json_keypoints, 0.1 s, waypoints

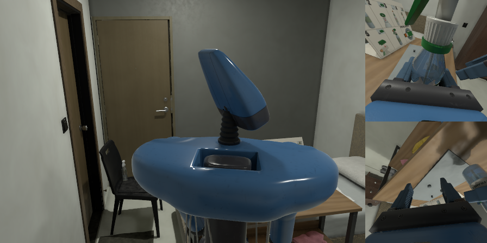R 528 -302 913, 46 -10 -88, 21 98 0, 70. L 617 -187 935, 58 -80 -17, -81 -59 0, 56. Base. Camera -870 -23 1735, 94 20 -27, 20 -98 -2
{"right": {"points": [472.6, -289.4, 1018.5, 518.4, -345.6, 912.8, 537.6, -257.4, 912.7]}, "left": {"points": [547.5, -91.5, 955.1, 585.8, -209.8, 934.9, 647.7, -165.0, 934.9]}, "base": [0.0, 0.0, 0.000]}

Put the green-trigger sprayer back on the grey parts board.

{"right": {"points": [472.8, -289.1, 1017.9, 518.6, -345.2, 912.1, 537.8, -257.0, 912.1]}, "left": {"points": [597.0, -124.7, 943.0, 639.1, -239.9, 922.2, 692.5, -201.7, 922.2]}, "base": [-0.2, -0.5, -0.001]}
